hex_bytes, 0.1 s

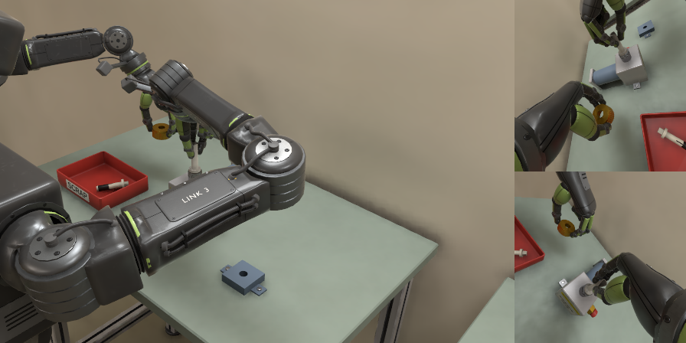R -109 580 1046, 2 100 1, 34 -2 94, 4, tips 15 37 124, 24 54 125, 6 58 125, -10 43 56, -22 42 51. L -199 611 1200, 0 100 1, -96 -1 29, 36, tips 15 -20 124, 24 -70 126, 6 -72 125, -10 -43 56, -22 -42 51. Base. Camera 755, 2 51 86, 100 -5 0

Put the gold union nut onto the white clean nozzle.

7F97FD7FE800800800FFF7FB7CB8178088158047F981480E800800800800800800800800800800800800C63800800800800800800800800800800800800800800800800800800
